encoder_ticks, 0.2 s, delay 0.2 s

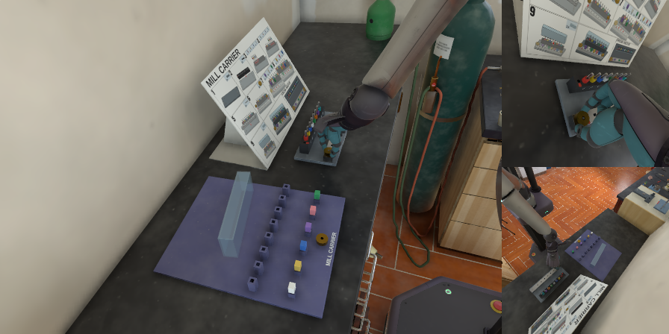R joints 34 45 31 118 66 -38 -49, 512 -110 49, 1 1 -100, 75 -66 0, 11, tips 14 29 124, 15 65 126, 6 45 62, -10 43 56, -22 42 51. Torso joints 749. Base. Camera 339 593 673, 38 -63 -68, -90 -41 -13
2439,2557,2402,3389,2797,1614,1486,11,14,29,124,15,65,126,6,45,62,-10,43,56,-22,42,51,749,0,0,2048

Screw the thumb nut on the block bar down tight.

2438,2557,2401,3389,2800,1613,1487,26,15,19,124,15,76,125,6,44,68,-10,42,60,-22,41,54,749,0,0,2048
